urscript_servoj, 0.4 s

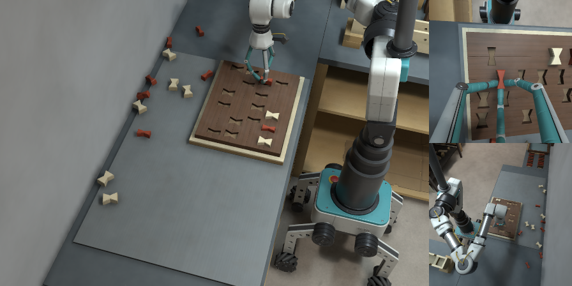R joints 98 43 -79 131 103 -92 30, 445 -63 872, -12 11 -99, 50 86 3, 11, tips 0 -12 199, 11 7 199, -8 5 198. Torso joints 227. Base. Camera 257 1370 2259, 15 -61 -78, -96 -27 2
servoj([1.7157, 0.7470, -1.3809, 2.2913, 1.8026, -1.6124, 0.5157])
rq_move(240)
set_thumb([0.000, -0.012, 0.199])
set_index([0.011, 0.007, 0.199])
set_middle([-0.008, 0.005, 0.198])
set_torso([0.227])
set_base([0.000, 0.000, 0.0000])

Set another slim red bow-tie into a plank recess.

servoj([1.7167, 0.7304, -1.3853, 2.2648, 1.8151, -1.6276, 0.4927])
rq_move(255)
set_thumb([0.000, -0.001, 0.196])
set_index([-0.002, -0.002, 0.194])
set_middle([0.002, 0.000, 0.194])
set_base([0.000, 0.000, 0.0001])
